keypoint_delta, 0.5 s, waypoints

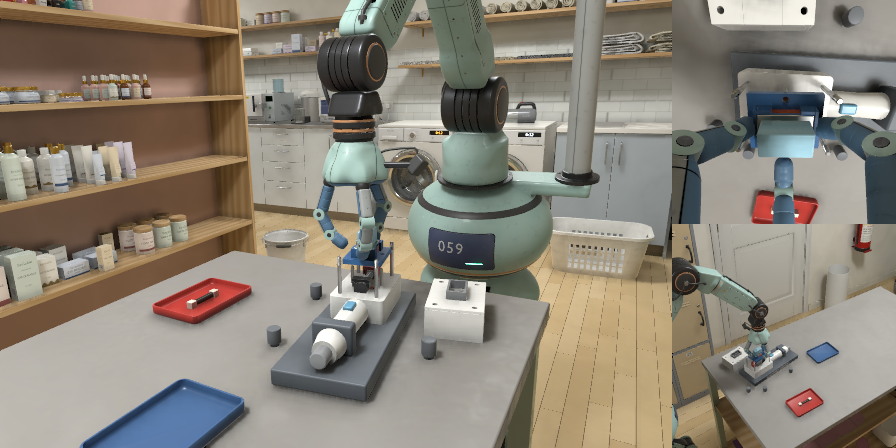R 24 221 723, 0 100 -1, -73 -1 -68, 46, tips 0 -35 146, 31 20 146, -18 10 142. Base. Camera 1145, -1 26 97, 100 3 0

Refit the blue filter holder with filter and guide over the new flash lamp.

R500507500488501489511501511t500512497i488486496m501500500 B500500500
